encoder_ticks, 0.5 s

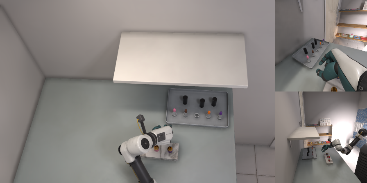R joints 31 21 103 -28 -102 107, 523 -474 124, 59 -23 -78, -36 -93 0, 5, tips 15 32 123, 16 62 125, 6 43 74, -10 40 65, -22 39 59. Torso joints 241. Base. Camera -42 -217 1438, 51 -15 -85, -43 -90 -10
2403,2282,3219,1725,884,3265,5,15,32,123,16,62,125,6,43,74,-10,40,65,-22,39,59,241,0,0,2048

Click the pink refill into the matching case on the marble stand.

2526,2310,2880,1707,1013,3412,13,15,26,124,15,66,126,6,43,74,-10,40,66,-21,39,59,241,0,0,2048
